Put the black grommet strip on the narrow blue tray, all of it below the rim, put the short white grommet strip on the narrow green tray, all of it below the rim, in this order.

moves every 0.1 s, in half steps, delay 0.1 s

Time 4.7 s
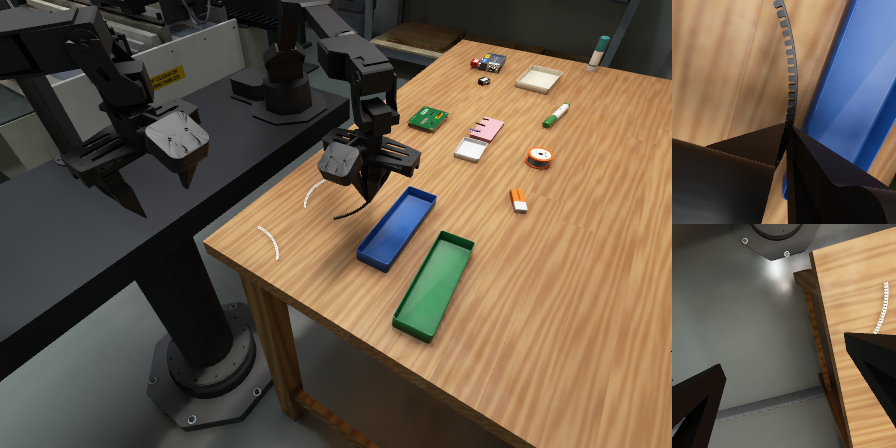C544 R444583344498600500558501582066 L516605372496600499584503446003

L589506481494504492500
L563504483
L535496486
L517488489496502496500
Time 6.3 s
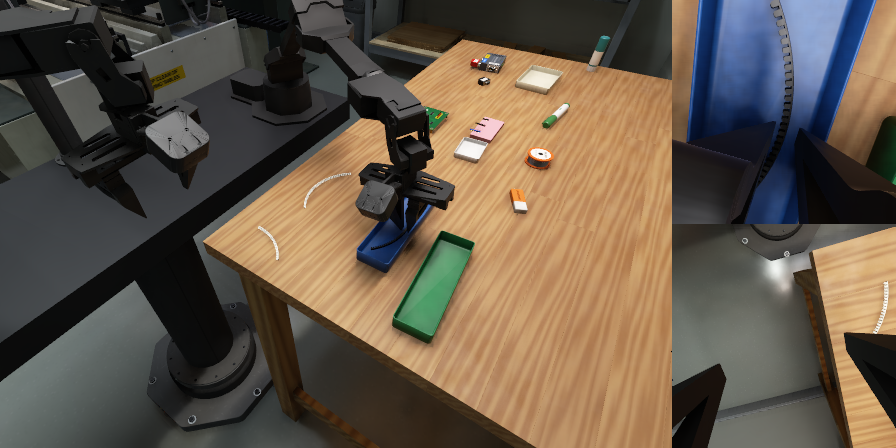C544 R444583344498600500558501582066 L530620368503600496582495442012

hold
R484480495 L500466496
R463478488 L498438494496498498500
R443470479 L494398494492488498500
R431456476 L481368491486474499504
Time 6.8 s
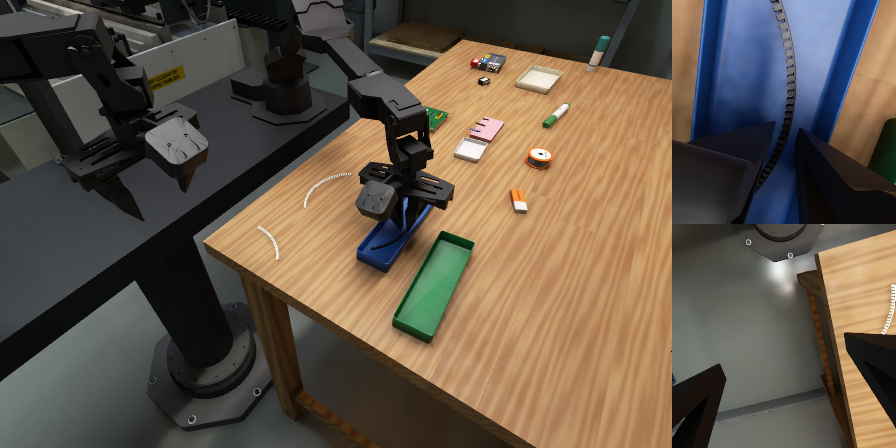C544 R441584343496600499558503582066 L530618368503600497582496443012

R435456477 L447368487480458501500
R449460481 L409380483474448501504
R467468488 L377418481472442501500
R484472493 L359450479470442502500
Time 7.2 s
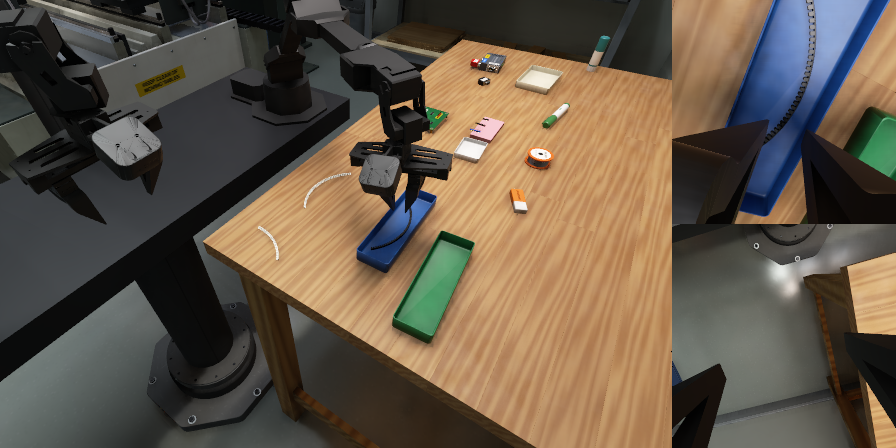C544 R432581340497600499558502582066 L525607368502600493593496462020

L355466480470442504500
L359470481472440503500
L363474483472438503500
L365476485472440501503
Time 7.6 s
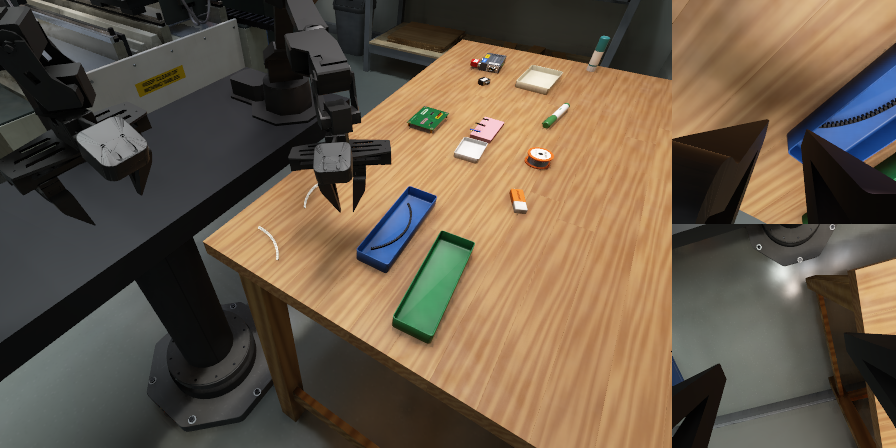C544 R430581339497600499558502582066 L502605365504598483600496498020

L373482487472444501500
L387488488474452501500
L415492490478460501500
L441492491482472501500
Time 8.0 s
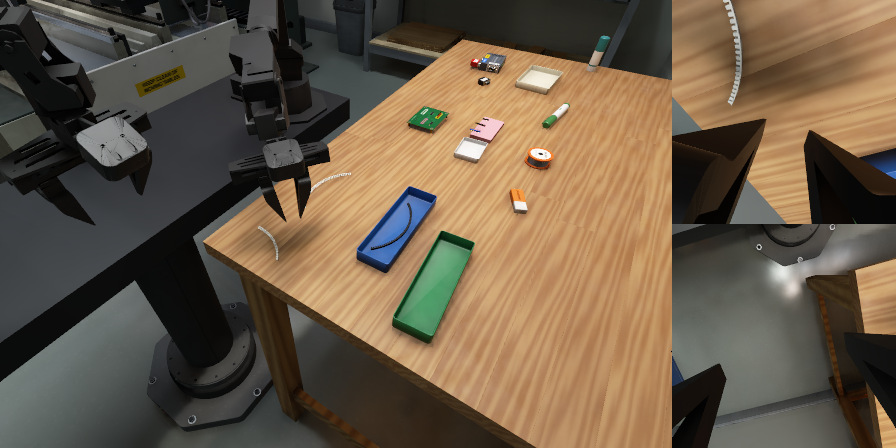C544 R430581339497600499558502582066 L479609363510596475593500537023

L470484492486484499500
L488476493488492499500
L498472494
hold
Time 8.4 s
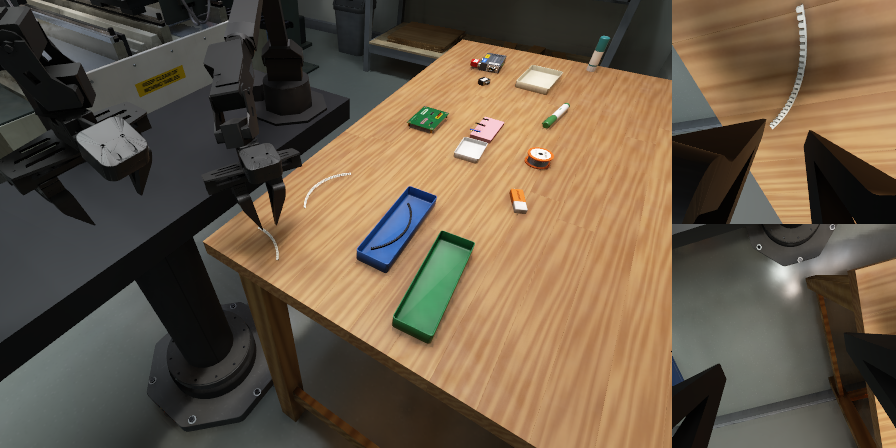C544 R430581339497600499558502582066 L473611363513595472589501546023

L500474496
L500496500494498502500
L502520506494496502500
L502538508494494504500
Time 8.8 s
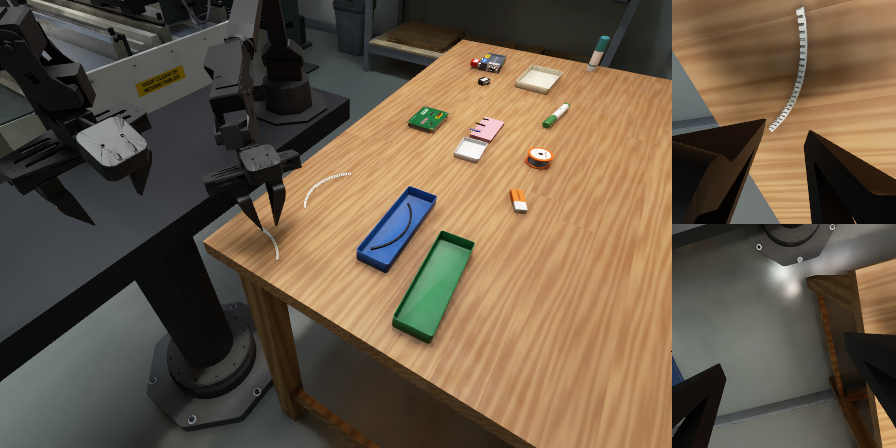C544 R430581339497600499558502582066 L473612363513595472589501546023

L504546506
L506544504496496502500
L504532502
L504502500
